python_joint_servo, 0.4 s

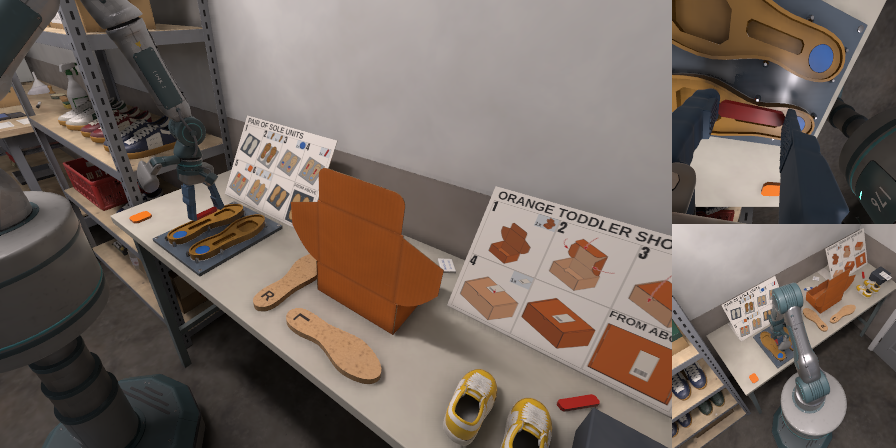R joints 32 39 123 -3 27 -102, 374 -219 87, -14 6 -99, -94 29 15, 74. Torso joints 303. Base. Camera -268 -917 613, 78 31 -54, 37 -93 1
arm.servo_j([0.554, 0.687, 2.139, -0.052, 0.464, -1.774])
arm.gripper.move(0.074)
torso.move(0.303)
base.move(0.000, 0.000, 0.000)

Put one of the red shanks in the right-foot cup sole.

arm.servo_j([0.730, 0.762, 2.068, -0.143, 0.463, -1.854])
arm.gripper.move(0.066)
